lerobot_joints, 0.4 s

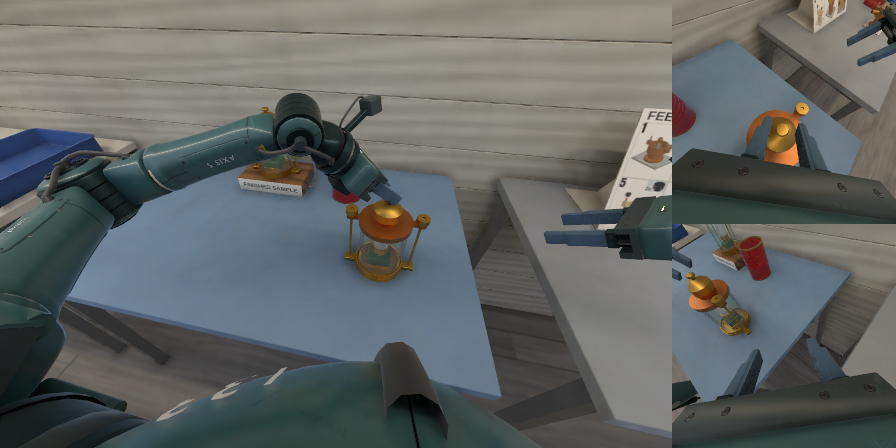R joints 25 71 -14 110 -81 62 -28, 485 -298 193, 49 58 -65, 76 -65 0, 63. L joints 77 38 -69 113 -106 59 15, 488 5 219, 38 -63 -68, -85 -52 1, 34. Torso joints 358. Base. Head 13 44. Camera 110 18 489, 70 16 -70, 22 -98 0
{"right_j1.pos": 24.7, "right_j2.pos": 70.9, "right_j3.pos": -13.6, "right_j4.pos": 109.9, "right_j5.pos": -81.1, "right_j6.pos": 62.0, "right_j7.pos": -27.7, "right_grip.pos": 57, "left_j1.pos": 77.0, "left_j2.pos": 38.1, "left_j3.pos": -69.3, "left_j4.pos": 112.5, "left_j5.pos": -105.7, "left_j6.pos": 59.3, "left_j7.pos": 15.2, "left_grip.pos": 31, "t1.pos": 357.5, "forward.pos": 0.0, "left.pos": 0.0, "turn_left.pos": 0.0, "pan.pos": 12.8, "tilt.pos": 44.0}

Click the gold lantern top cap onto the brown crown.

{"right_j1.pos": 24.9, "right_j2.pos": 70.9, "right_j3.pos": -13.6, "right_j4.pos": 109.9, "right_j5.pos": -81.0, "right_j6.pos": 62.2, "right_j7.pos": -27.6, "right_grip.pos": 57, "left_j1.pos": 80.6, "left_j2.pos": 49.3, "left_j3.pos": -64.8, "left_j4.pos": 120.9, "left_j5.pos": -95.6, "left_j6.pos": 62.3, "left_j7.pos": 13.4, "left_grip.pos": 31, "t1.pos": 355.9, "forward.pos": 0.1, "left.pos": 0.0, "turn_left.pos": 0.0, "pan.pos": 12.8, "tilt.pos": 44.0}
